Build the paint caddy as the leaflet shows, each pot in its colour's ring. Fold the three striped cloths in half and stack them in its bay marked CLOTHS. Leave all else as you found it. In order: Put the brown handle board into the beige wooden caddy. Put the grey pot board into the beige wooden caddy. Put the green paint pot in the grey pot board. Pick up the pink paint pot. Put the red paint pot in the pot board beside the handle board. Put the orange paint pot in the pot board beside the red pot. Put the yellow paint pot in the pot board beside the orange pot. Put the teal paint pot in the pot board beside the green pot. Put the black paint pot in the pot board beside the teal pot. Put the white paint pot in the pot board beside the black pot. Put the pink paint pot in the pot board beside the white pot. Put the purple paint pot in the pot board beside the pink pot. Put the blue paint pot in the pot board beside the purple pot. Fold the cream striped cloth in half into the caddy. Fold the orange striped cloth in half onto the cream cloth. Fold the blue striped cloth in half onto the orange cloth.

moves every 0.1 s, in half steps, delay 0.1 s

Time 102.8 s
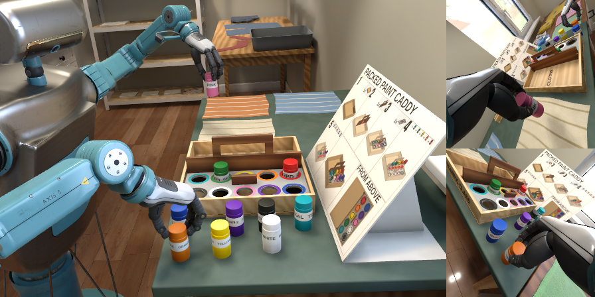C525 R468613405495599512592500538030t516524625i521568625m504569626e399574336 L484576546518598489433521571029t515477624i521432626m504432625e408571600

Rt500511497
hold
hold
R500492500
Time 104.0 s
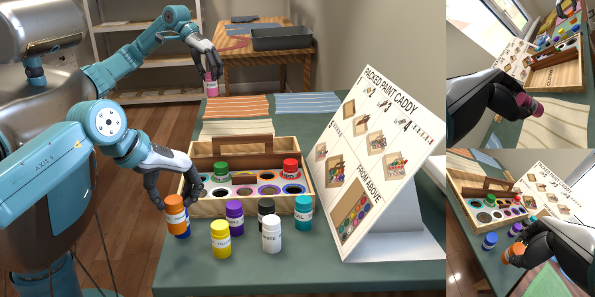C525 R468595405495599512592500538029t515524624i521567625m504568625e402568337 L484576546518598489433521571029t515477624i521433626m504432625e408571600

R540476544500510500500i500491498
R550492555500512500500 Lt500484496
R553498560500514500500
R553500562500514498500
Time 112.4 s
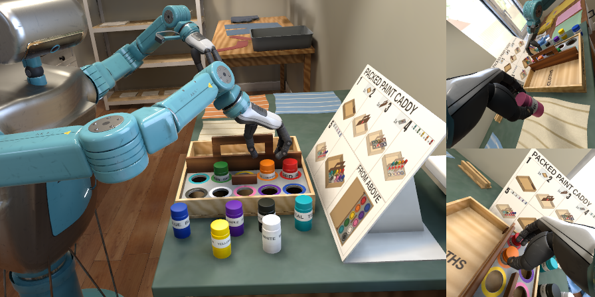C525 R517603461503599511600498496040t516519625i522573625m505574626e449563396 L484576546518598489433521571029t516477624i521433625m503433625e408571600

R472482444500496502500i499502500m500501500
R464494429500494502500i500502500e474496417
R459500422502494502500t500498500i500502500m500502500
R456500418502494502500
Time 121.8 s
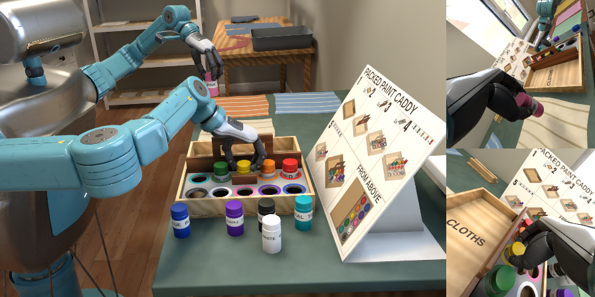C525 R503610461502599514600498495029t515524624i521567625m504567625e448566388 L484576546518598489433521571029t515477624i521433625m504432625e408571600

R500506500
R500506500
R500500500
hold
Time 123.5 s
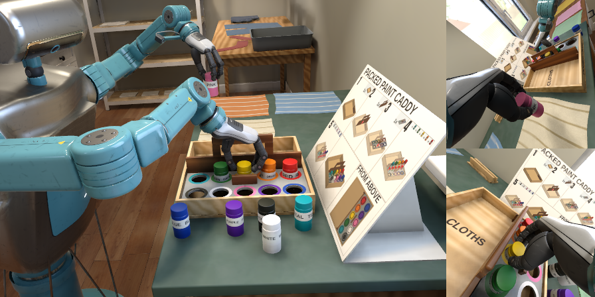C525 R503610461502599514600498495036t515520624i521571625m504571625e448566388 L484576546518598489433521571029t515477624i521433625m504432625e408571600

Rm500502500
hold
hold
hold
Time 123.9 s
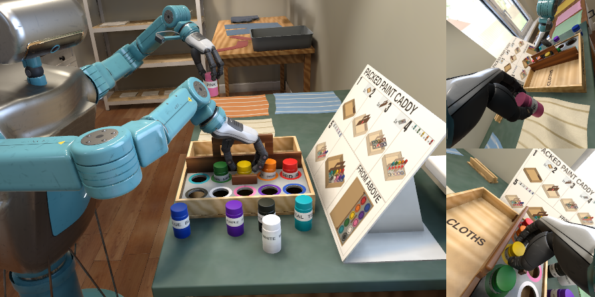C525 R503610461502599514600498495037t515520624i521571625m504572625e448566388 L484576546518598489433521571029t515477624i521433625m504432625e408571600

R500492500
R500484500
R500474500m500499500
R500466500
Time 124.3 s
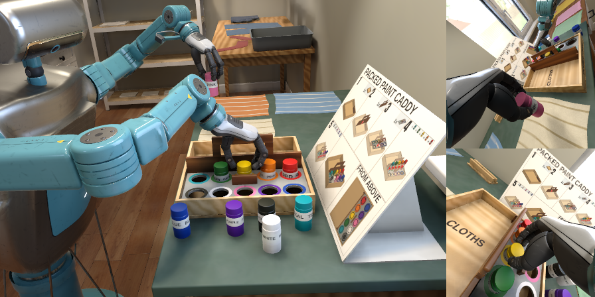C525 R503609461502599514600498495037t515520624i521571625m504573625e448565388 L484576546518598489433521571029t515477624i521433625m504432625e408571600

R502456498t500501500i500501500m500501500
R505454493t501500500i500502500
R515462479498498502500t501500500
R528474463t500498500i500503500m500502500
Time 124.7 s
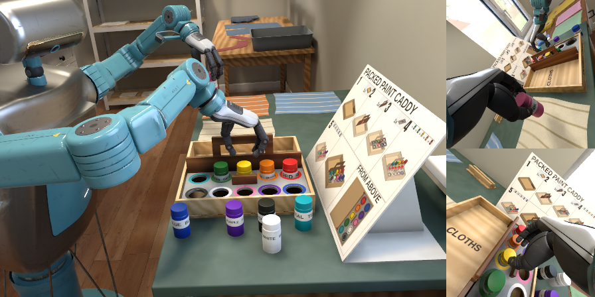C525 R504599460502599513600499496038t515520624i521573625m504573625e447562388 L484576546518598489433521571029t515477624i521433625m504432625e408571600

R539486445500498500500
R548498435502496500500i500502500m500502500
R551502429t500498500i500502500m500502500e491504471
R551502429500498500500t500498500i500502500m500502500
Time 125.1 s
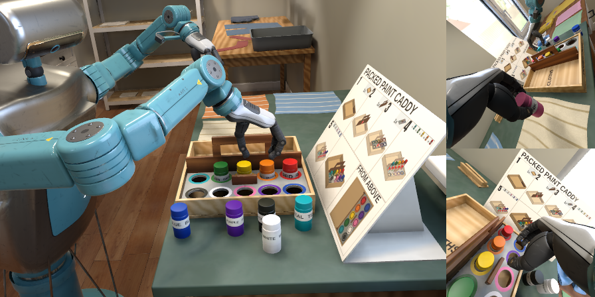C525 R513597448501599514600500498042t515518624i521575625m504575625e446561384 L484576546518598489433521571029t515477624i521433625m504432625e408571600

R549500429500498500500t500498500i500502500m500502500
R551502429500498500500t500498500i500502500m500502500
R551504431500496500500t500497500i500502500m500503500
R548506435t500498500
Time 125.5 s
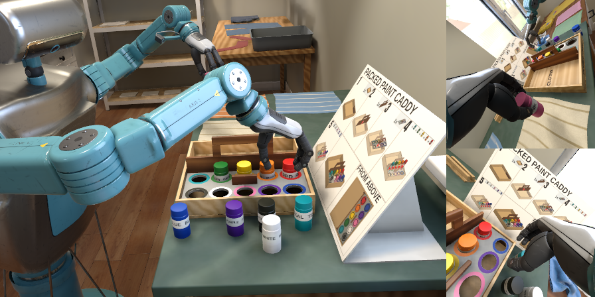C525 R524597433500599514600500500047t515516624i521578625m504578625e445563379 L484576546518598489433521571029t515477624i521433625m504432625e408571600

R538518447500498500500t500498500i500502500
R526530463i500501500
R515544479
R507548491
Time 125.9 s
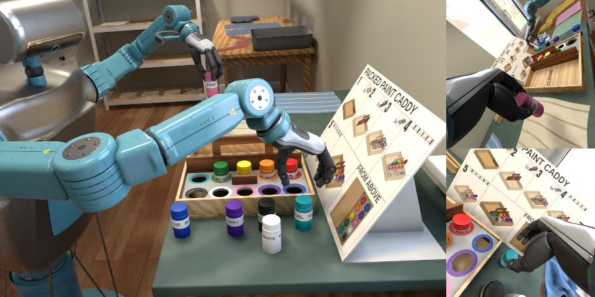C525 R531602423500599514600500501050t515514624i521579625m504580625e445566379 L484576546518598489433521571029t515477624i521433625m504432625e408571600

R502546498
R500538500t500501500m501499500e499512496
R500530500
R500520500
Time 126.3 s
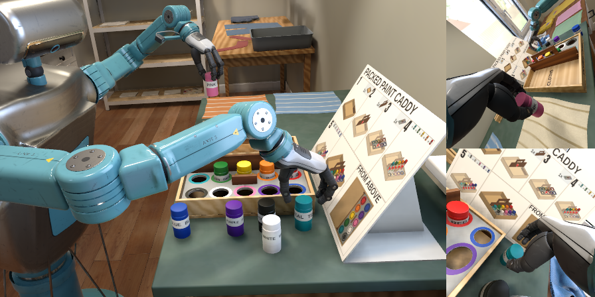C525 R532611422500599514600500501050t515514624i521579625m504579625e445570378 L484576546518598489433521571029t515477624i521433625m504432625e408571600

R500512500
hold
hold
Rt500503500i500497500m500497500
Rt500505500i500495500m500495500
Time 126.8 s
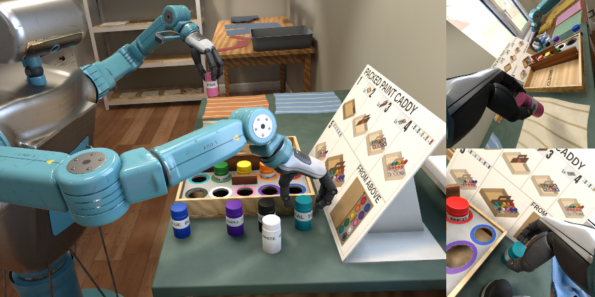C525 R532613422500599514600500501049t515515624i521579625m505579625e445571378 L484576546518598489433521571029t515477624i521433625m504432625e408571600

Ri500495500m500495500 Lt503483496i499511497m501505499
Rt500505500i500495500m500495500
Rt500504500i500495500m500495500
Rt500504500i500495500m500495500
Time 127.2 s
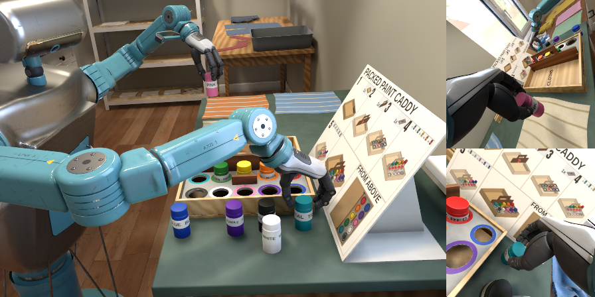C525 R532613422500599514600500501038t515520625i521573625m505572625e445571378 L484576546518598489433521571029t516477624i521433625m504433625e408571600

Rt500504500i500495500m500495500
Rt500505500i500495500m500495500
Rt500500499i500494500m499500500
Rt500506499i499497499m500498499
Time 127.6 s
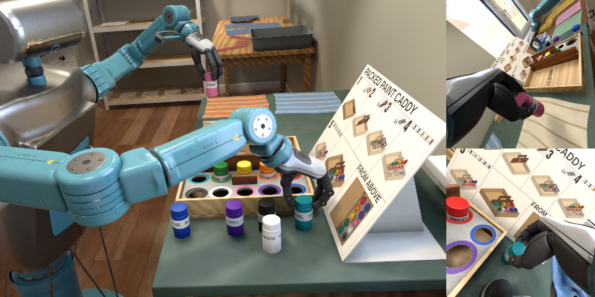C525 R532613422500599514600500501031t515522625i522568626m505568626e445571378 L484576546518598489433521571029t516477624i521433625m505433625e408571600

Rt501513497i499494498m500496498
Rt501516496i499494497 Lt500483496m500504499
Rt501512498i500494499
Ri500494499
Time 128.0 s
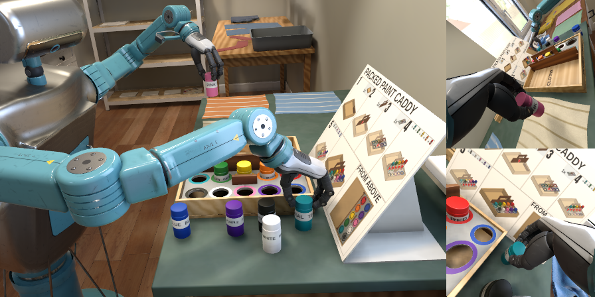C525 R532613422500599514600500501029t515524624i521568625m504568625e445571378 L484576546518598489433521571029t516477624i521433625m504433625e408571600

hold
hold
R500492500
R500482500
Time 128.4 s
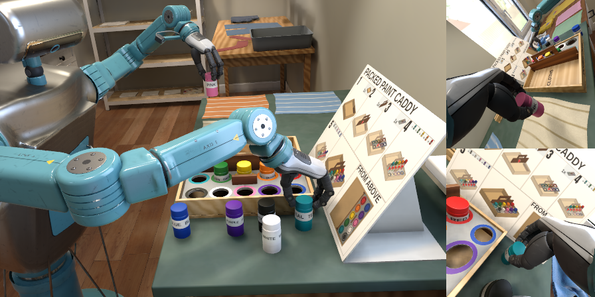C525 R532613422500599514600500501030t515524624i521568626m504568625e445571378 L484576546518598489433521571029t515477624i521433625m504432626e408571600

R500468500
R500460500
R500446500i500493498
R500438500t501513497i499492498m500495499
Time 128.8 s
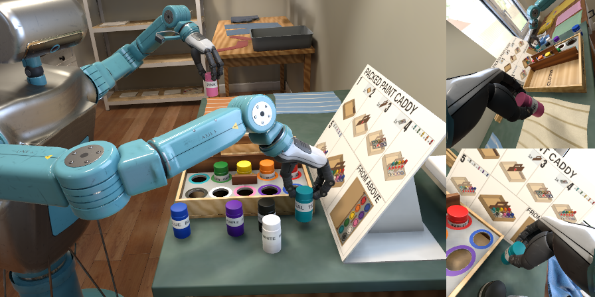C525 R532606422500599514600500501030t515524624i521568626m504568625e445569379 L484576546518598489433521571029t515477624i521433625m504432626e408571600

R496432503t501515496i499491497m500494498
R489436506i499490497
R468452513
R449474523e485480470
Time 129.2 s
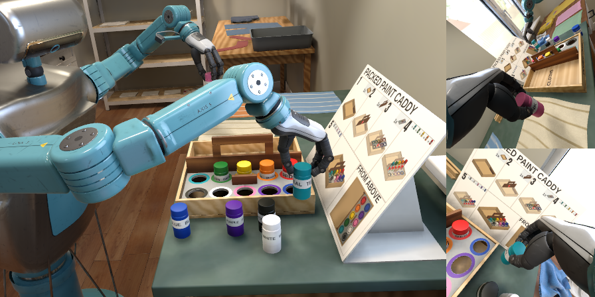C525 R530592423500599514600500501029t515524624i521568625m504568625e445562380 L484576546518598489433521571029t515477624i521433625m504432626e408571600

R436490529e482488463
R430496532e485492468
R428500532e485494472
R427498534
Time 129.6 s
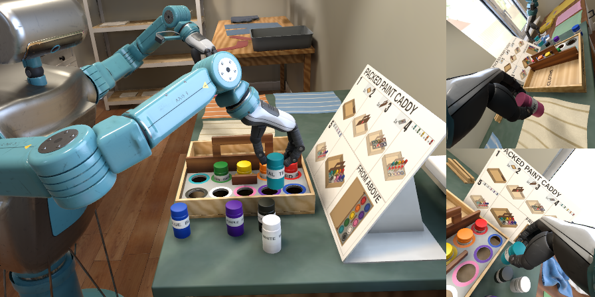C525 R516590429500599514600500501029t515524624i521567625m504568625e441560373 L484576546518598489433521571029t515477624i521433625m504432626e408571600

R427498534
R429498534
R429498536
R431498538
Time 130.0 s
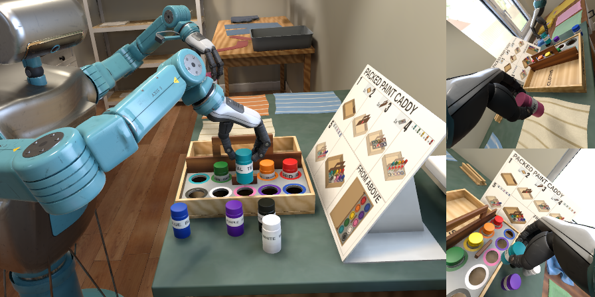C525 R503590436500599514600499501029t515524624i521567625m504568625e439559368 L484576546518598489433521571029t515477624i521433625m504432626e408571600

R436498543e501484508
R441500550e507482519
R444502556498500500500e513482530
R449502561
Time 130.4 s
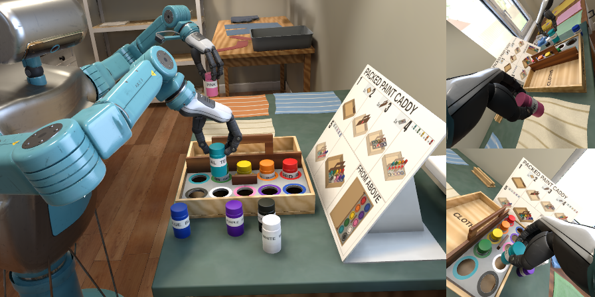C525 R487590446500599514600499501029t515524624i521567625m504568625e439556370 L484576546518598489433521571029t515477624i521433625m504432626e408571600

R452502563
R456502562500498498500
R466512550
R477526534t500515496
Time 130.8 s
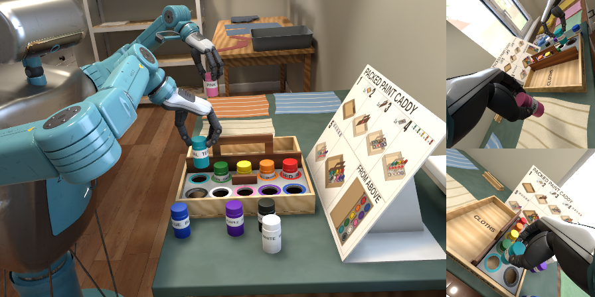C525 R477591459502599513600498502029t515524624i521567625m504568625e443553379 L484576546518598489433520571029t515477624i521433625m504432626e408571600

R489536518
R497540505
R498532500 Lm500505498
R500522500
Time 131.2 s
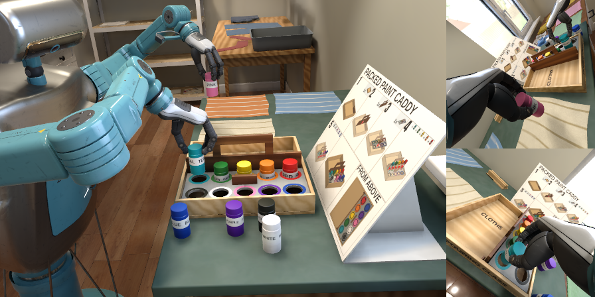C525 R475597462501599513600498502029t515524624i521567625m504568625e445556382 L484576546518598489433521571029t515477624i521433625m504432626e408571600

R500512500
hold
hold
hold
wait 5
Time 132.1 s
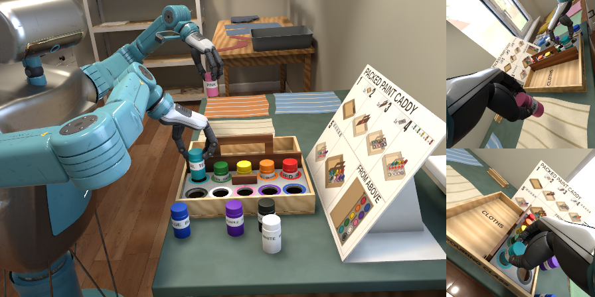C525 R475600462501599513600498502029t515524624i521567625m504568625e445558382 L484576546518598489433521571029t515477624i521433625m504433625e408571600

R500500500498500498500
R502500502
R503502504498500498500
R500506502
R500508500
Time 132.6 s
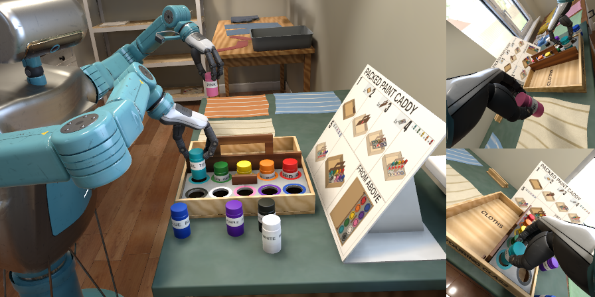C525 R475601463502599511600497502029t515524624i521567625m504568625e445558383 L484576546518598489433521571029t515477624i521433625m504433625e408571600

R500508500
R500510500e500498502
R500510500
R500510500
